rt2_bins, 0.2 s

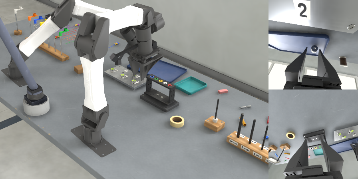R 308 -255 161, 16 0 -99, 1 100 0, 42. L 570 37 23, 59 -6 -81, 4 100 -5, 37. Camera -579 -1245 885, 57 65 -51, 76 -65 3

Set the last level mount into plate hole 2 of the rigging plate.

0 128 128 128 128 128 128 112 127 128 127 128 129 128 129
